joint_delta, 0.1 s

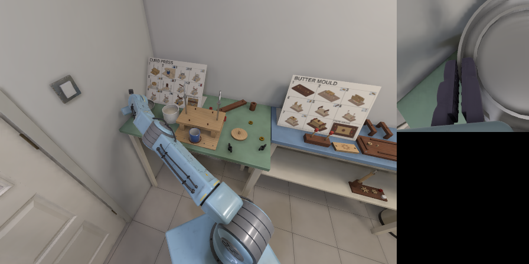R joints -23 81 -43 30 -107 -37 -17, 900 223 66, 71 22 -67, 30 -95 -1, 4. Torso joints 537. Base. Head -23 46. Camera 14 153 676, 64 -27 -72, -39 -92 0

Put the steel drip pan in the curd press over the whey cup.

R491482512541508515462496 B500500500
